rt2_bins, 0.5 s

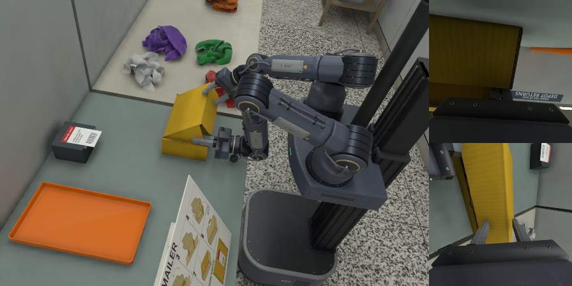R 502 -47 167, 64 -1 -77, 77 0 64, 52. L 526 110 96, 100 1 -3, -1 100 -2, 2. Base. Camera 451 915 958, 1 -68 -73, -98 -13 11

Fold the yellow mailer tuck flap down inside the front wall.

0 118 128 138 128 128 128 135 128 128 128 128 128 128 255 128 128 128
